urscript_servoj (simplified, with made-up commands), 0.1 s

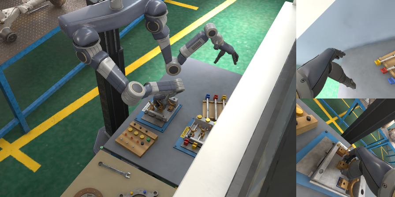R joints -17 64 -102 60 104 -81 -127, 267 100 38, 4 9 -99, -93 -35 -7, 17, tips 15 29 124, 23 61 125, 6 61 125, -10 43 56, -22 42 51. L joints 34 25 21 110 -4 -97 -10, 361 521 221, 0 0 -100, -67 -74 0, 96, tips 15 12 123, 21 -106 124, 4 -106 125, -13 -107 122, -28 -104 102. Torso joints 619. Base. Camera 1199 -712 1358, -56 43 -71, 62 78 -2
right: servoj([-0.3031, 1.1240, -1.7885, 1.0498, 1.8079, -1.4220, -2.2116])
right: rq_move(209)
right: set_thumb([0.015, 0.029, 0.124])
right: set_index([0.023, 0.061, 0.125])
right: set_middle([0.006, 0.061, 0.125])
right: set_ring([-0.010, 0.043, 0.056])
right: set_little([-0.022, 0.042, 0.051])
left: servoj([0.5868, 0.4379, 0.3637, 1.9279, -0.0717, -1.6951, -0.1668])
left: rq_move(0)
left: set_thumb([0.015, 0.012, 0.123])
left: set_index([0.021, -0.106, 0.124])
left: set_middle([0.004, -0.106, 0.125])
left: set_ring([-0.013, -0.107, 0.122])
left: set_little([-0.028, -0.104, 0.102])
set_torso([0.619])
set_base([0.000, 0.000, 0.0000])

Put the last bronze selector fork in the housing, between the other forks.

right: servoj([-0.3095, 1.1222, -1.7873, 1.0358, 1.8139, -1.4371, -2.2132])
right: rq_move(248)
right: set_thumb([0.017, 0.050, 0.117])
right: set_index([0.022, 0.051, 0.121])
right: set_middle([0.006, 0.050, 0.120])
right: set_ring([-0.010, 0.043, 0.055])
set_base([0.000, 0.000, -0.0005])
